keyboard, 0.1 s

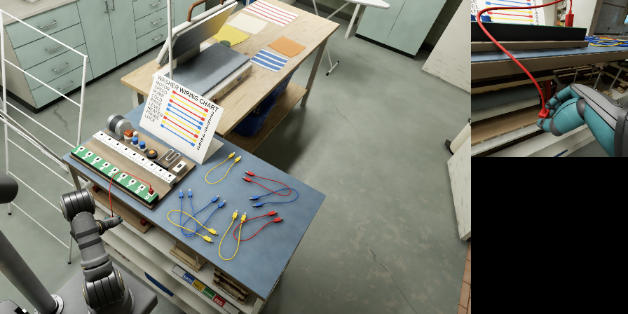R -387 1343 807, -21 75 63, 96 5 26, 12, tips 13 26 104, 17 50 105, 4 49 106. Base. Camera 2156, 9 73 68, 99 -12 0

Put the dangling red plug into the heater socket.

> a3 r27 w7 i2 e3 l1 x12
